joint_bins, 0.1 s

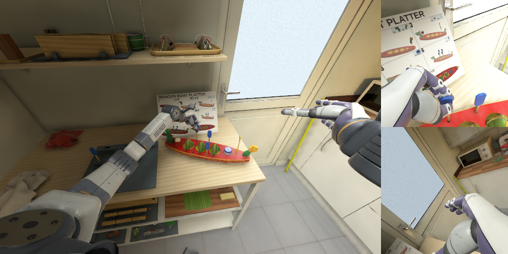R joints 89 48 -69 137 -149 91 -27, 539 -111 489, 71 62 -33, 67 -75 1, 96, tips 15 -12 123, 21 106 124, 4 106 125, -13 107 122, -28 104 102. L joints 47 30 -26 66 51 -57 30, 743 264 160, 12 -51 -85, -97 -22 -1, 0, tips 15 -38 124, 24 -52 125, 6 -54 125, -10 -43 56, -22 -42 51. Torso joints 809. Base. Head 24 38. Camera 129 35 673, 72 32 -62, 40 -91 0

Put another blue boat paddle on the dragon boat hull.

128 128 128 128 128 128 128 255 128 128 128 128 128 128 128 128 128 128 128 128 128 128 128 127 128 128 127 128 129 127 0 128 128 128 128 128 128 128 128 128 128 128 128 128 128 128 128 128 128 128 128 128
